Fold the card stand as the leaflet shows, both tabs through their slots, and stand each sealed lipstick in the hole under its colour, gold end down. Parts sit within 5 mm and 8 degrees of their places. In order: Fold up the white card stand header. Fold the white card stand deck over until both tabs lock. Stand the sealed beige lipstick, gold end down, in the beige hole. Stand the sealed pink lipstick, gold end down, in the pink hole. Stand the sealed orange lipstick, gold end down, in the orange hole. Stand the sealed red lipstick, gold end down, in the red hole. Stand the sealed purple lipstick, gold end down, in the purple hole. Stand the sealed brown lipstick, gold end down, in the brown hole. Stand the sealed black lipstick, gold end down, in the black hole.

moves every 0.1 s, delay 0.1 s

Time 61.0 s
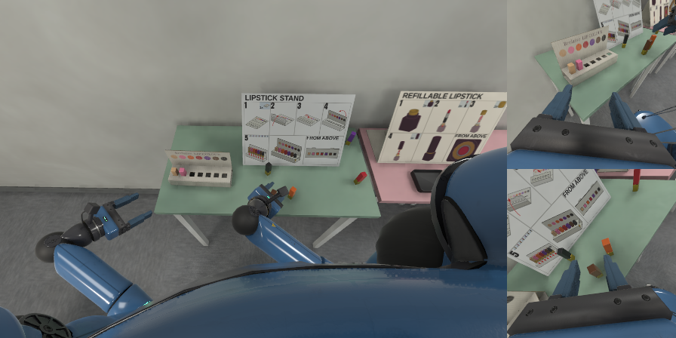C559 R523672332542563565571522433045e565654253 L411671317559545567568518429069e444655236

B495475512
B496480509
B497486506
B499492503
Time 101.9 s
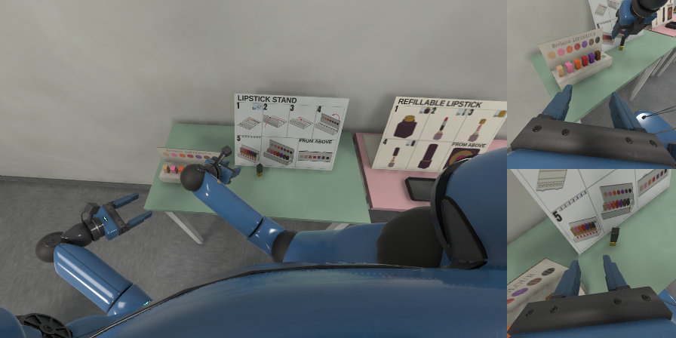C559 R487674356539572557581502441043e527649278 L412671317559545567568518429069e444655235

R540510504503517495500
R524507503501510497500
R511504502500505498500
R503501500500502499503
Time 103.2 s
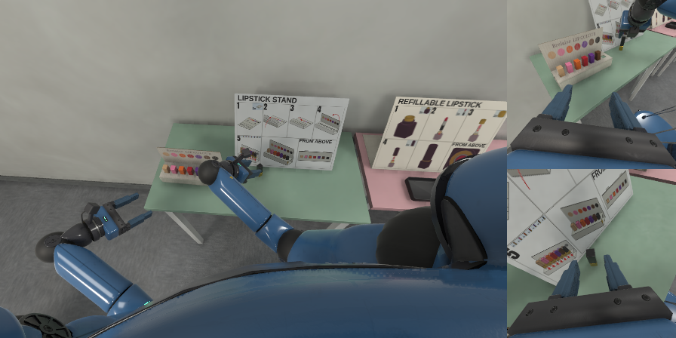C559 R504680359555568548566500425046e532651279 L412671317559545567568518429069e444655236

R513515511
R509511508
R505506504
hold
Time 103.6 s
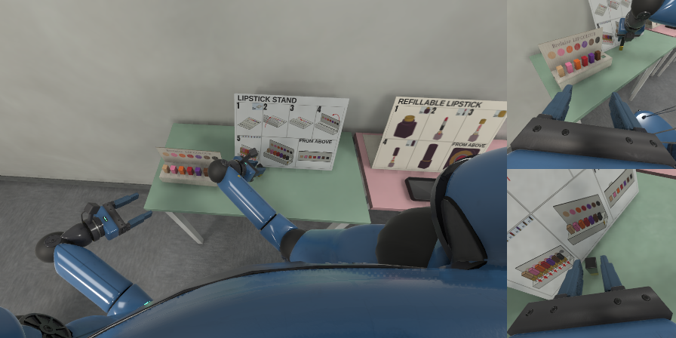C559 R509687364555568548566499425034e533651279 L412671317559545567568518429069e444655235

hold
R499499500501500500478
hold
hold
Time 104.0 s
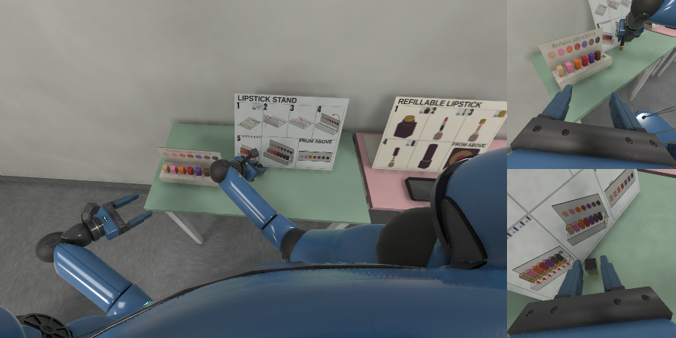C559 R510687365555568549566500425034e534651279 L412671318559545567568518429069e444655236

hold
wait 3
R501500500500500500493
hold
hold
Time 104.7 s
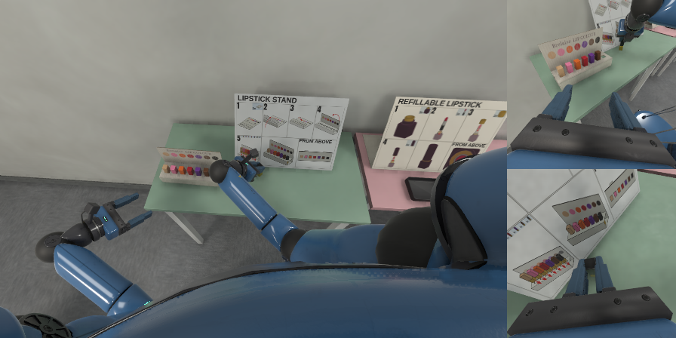C559 R510687365555568549566500425018e534651279 L412671317559545567568518429069e444655236

hold
R500492500
R498482500500499501500
R490469499500496503500
R481459497501492504500
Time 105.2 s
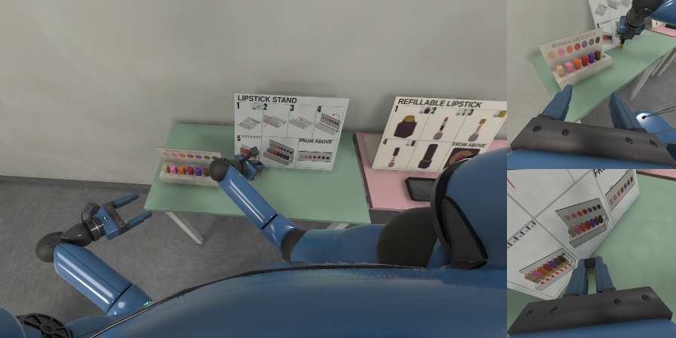C559 R509684365554568549567501425018e534651279 L412671317559545567568518429069e444655235

R466459496502486504500
R453466495502480504500
R443481493501474502500
R438495492500472499500
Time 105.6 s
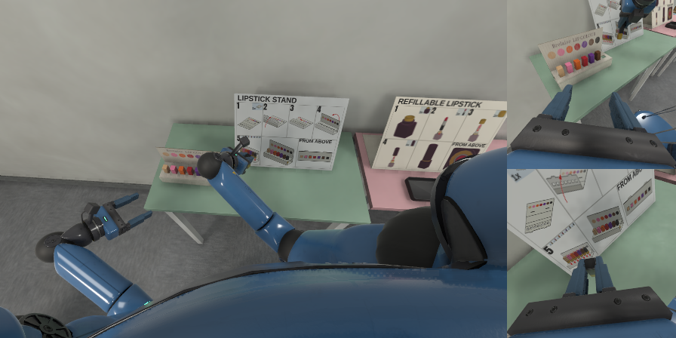C559 R495667363538570560581507441018e531650279 L412671318559545567568518429069e444655236

R441507492500472496500
R449515493500473495500
R464516495501479497500
R479513497501486498500
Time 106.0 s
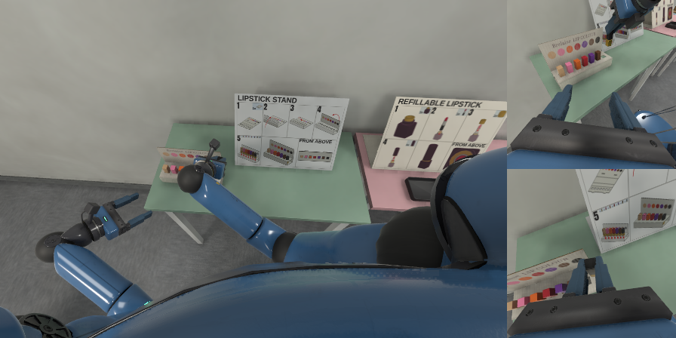C559 R470668359514569571598502479018e527650277 L412671317559545567568518429069e444655236

R492508498
hold
R500500500
hold
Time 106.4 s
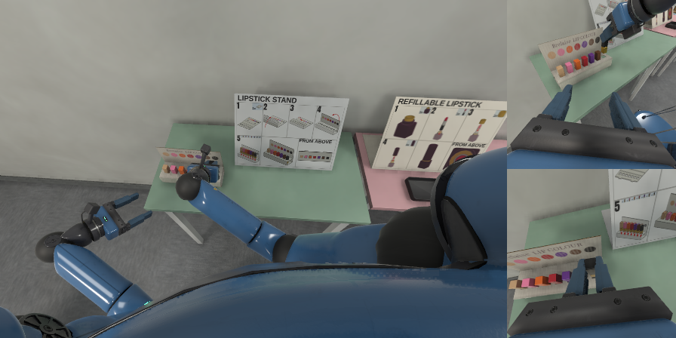C559 R464672358506568573600500491018e527650275 L412671317559545567568518429069e444655236

R500501500
R500505500
R500508500
R501510500
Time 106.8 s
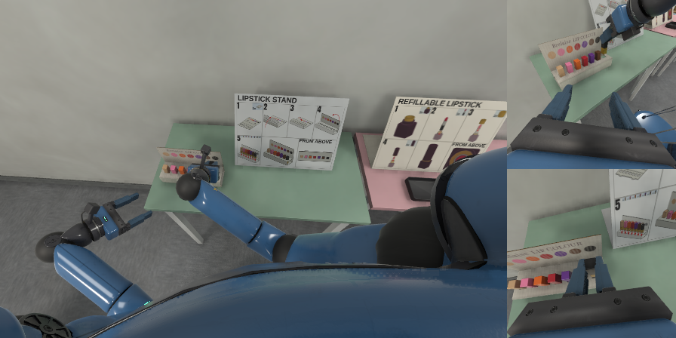C559 R464673358507568573600500491018e527650275 L412671317559545567568518429069e444655236

R500510500
R500509500
R500506499
R500503499
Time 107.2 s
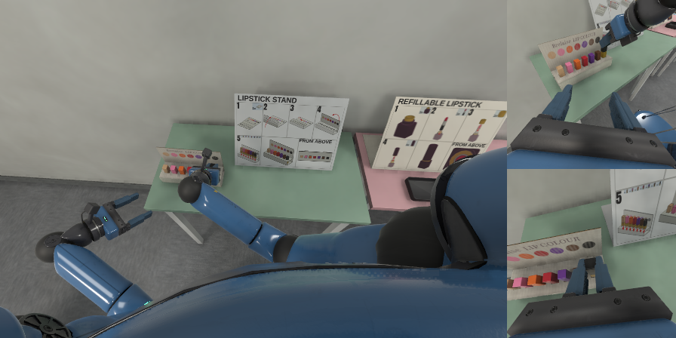C559 R464678358507568573600500491018e528650275 L412671317559545567568518429069e444655236

R500501500
hold
hold
R500504500
R500509500
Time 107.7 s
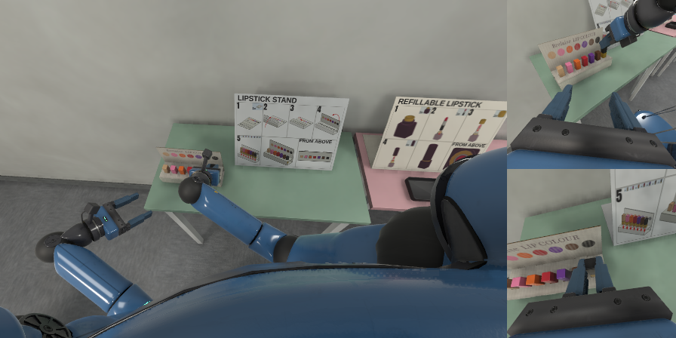C559 R464678358507568573600500491018e528650275 L412671317559545567568518429069e444655236

R501514499
R501517499
R500515500500499500500
R500510500500499500510
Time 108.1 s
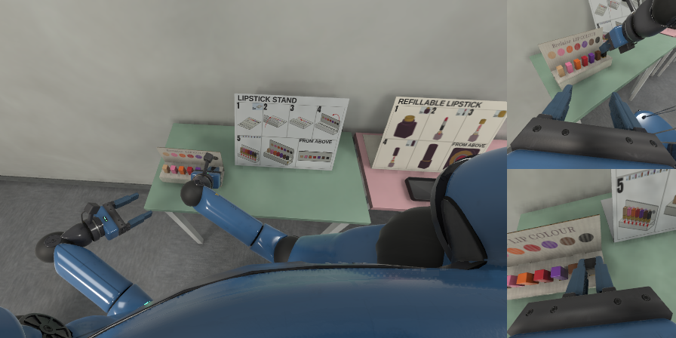C559 R464684358507568573600500491018e529651274 L412671317559545567568518429069e444655236

R500505500500500500506
hold
hold
hold
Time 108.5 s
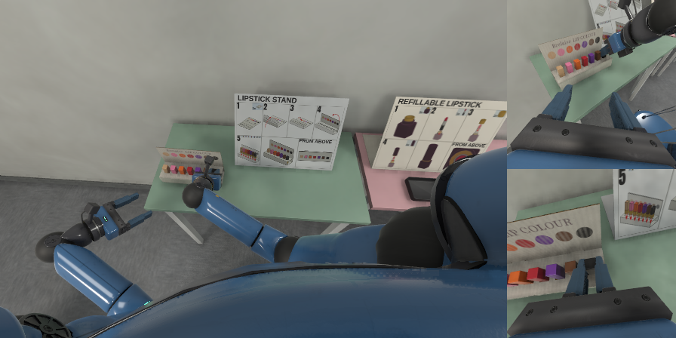C559 R464687358507568573600500491021e529651274 L412671318559545567568518429069e444655236

hold
hold
hold
R500495496
R499489491
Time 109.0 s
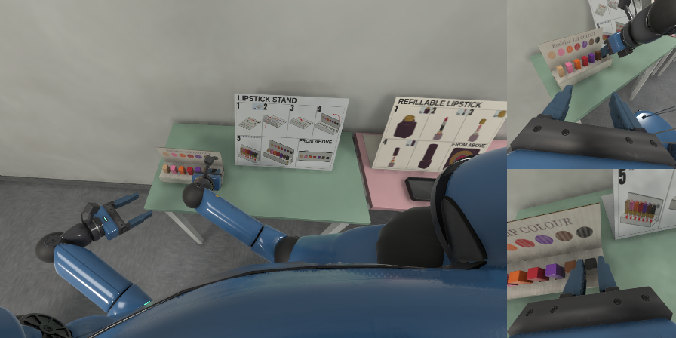C559 R464687358507568573600500491024e529651274 L412671317559545567568518429069e444655236

R499481484
R501475479500500500517
R510475476
R520478476500500500535
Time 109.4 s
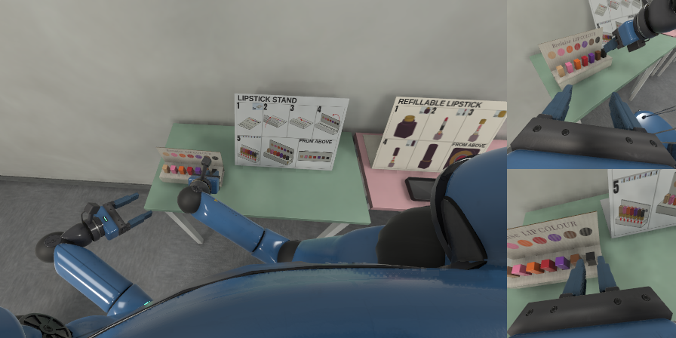C559 R465678350506568573600500492024e530651272 L412671317559545567568518429069e444655236

R525481477
R526483479500501500523
R521487484
R513492490
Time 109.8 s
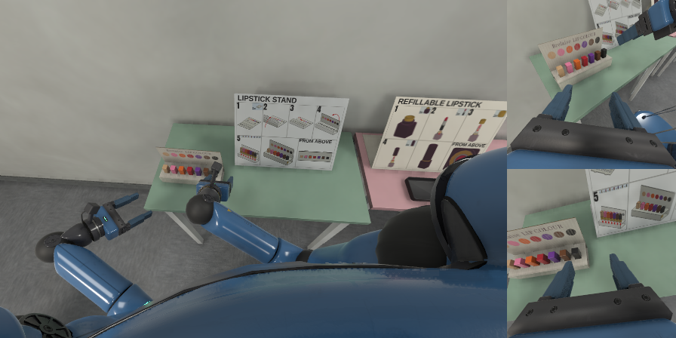C559 R475670341506568573600501491066e539654266 L412671318559545567568518429069e444655236

R506497495
hold
hold
hold
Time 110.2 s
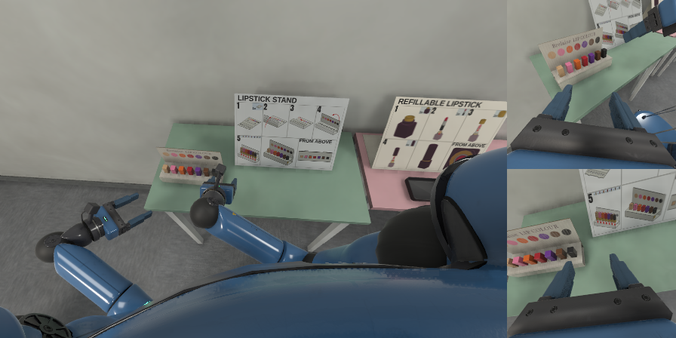C559 R477668339506568573600500491066e543654265 L412671317559545567568518429069e444655236

hold
hold
hold
hold
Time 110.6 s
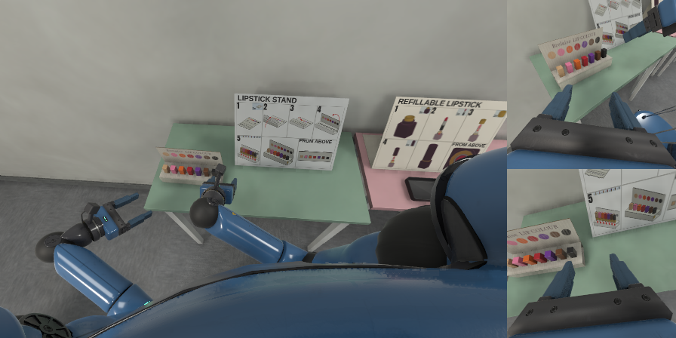C559 R477668339507568573600500491066e543654265 L412671317559545567568518429069e444655236

hold
hold
hold
hold
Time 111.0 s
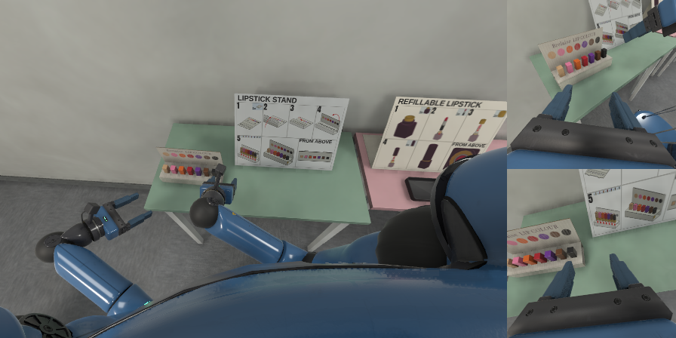C559 R477668339507568573600500491066e543654265 L412671317559545567568518429069e444655236

done
